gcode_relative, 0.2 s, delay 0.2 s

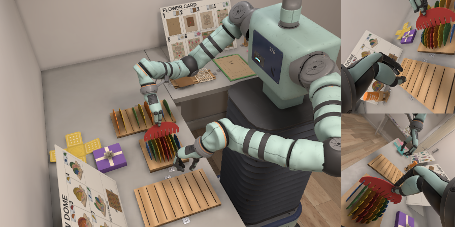R 507 -10 164, -1 11 -99, 11 99 11, 0, tips 13 34 105, 14 44 106, 5 37 56. L 486 227 170, 0 0 -100, -88 48 0, 13, tips 13 -26 104, 18 -52 105, 3 -52 105. Base. Camera 721 828 972, -22 -72 -66, -94 33 -4

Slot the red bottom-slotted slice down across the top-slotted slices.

T2 G91 G1 X0.0 Y0.0 Z0.0 A0.0 B0.0 C0.0 S13.5
